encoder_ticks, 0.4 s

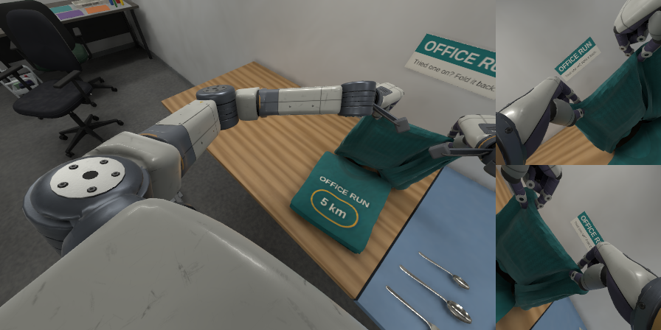R joints 101 41 -113 98 25 -42 71, 711 -163 320, 51 -9 -85, 81 37 45, 0, tips 23 42 123, 16 56 125, 7 46 62, -10 43 56, -22 42 51. L joints 71 25 -72 91 20 -54 57, 713 15 319, 48 -14 -87, -83 26 -50, 0, tips 13 -39 123, 17 -56 125, 7 -45 62, -10 -43 55, -22 -42 51. Torso joints 787. Base. Head 39 54. Camera 107 46 689, 46 37 -81, 63 -78 0
3201,2518,762,3163,2334,1567,2854,0,23,42,123,16,56,125,7,46,62,-10,43,56,-22,42,51,2851,2335,1234,3082,2279,1431,2698,0,13,-39,123,17,-56,125,7,-45,62,-10,-43,55,-22,-42,51,787,0,0,2048,2489,2665

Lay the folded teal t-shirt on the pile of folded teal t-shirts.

3177,2553,763,3246,2254,1516,2905,0,20,73,104,24,20,104,7,46,62,-10,43,56,-21,41,52,2806,2365,1235,3166,2216,1406,2737,0,20,-74,104,24,-21,104,7,-45,63,-11,-42,56,-21,-41,51,788,0,0,2048,2489,2665
